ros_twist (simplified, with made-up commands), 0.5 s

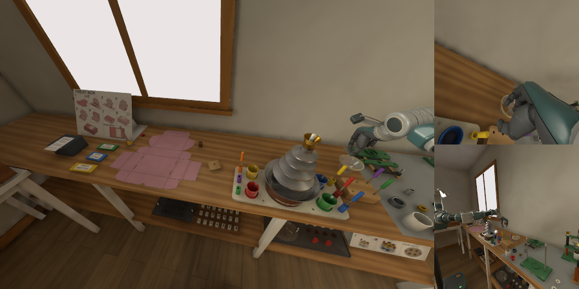R 679 -415 205, 0 0 -100, 97 -22 0, 18, tips 15 24 124, 15 71 125, 6 44 74, -10 41 66, -21 39 59. Base. Camera 136 14 608, 73 18 -66, 23 -97 0

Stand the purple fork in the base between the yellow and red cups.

twist: {linear: {x: -0.027, y: -0.225, z: -0.023}, angular: {x: 0.00, y: 0.00, z: 0.00}}
gripper: {position: 0.018}
thumb: {thumb_x: 0.000, thumb_y: 0.000, thumb_z: 0.000}
index: {index_x: 0.000, index_y: 0.000, index_z: 0.000}
middle: {middle_x: 0.000, middle_y: 0.000, middle_z: 0.000}
ring: {ring_x: 0.000, ring_y: 0.000, ring_z: 0.000}
little: {little_x: 0.000, little_y: 0.000, little_z: 0.000}
cmd_vel: {linear: {x: 0.000, y: 0.000}, angular: {z: 0.000}}
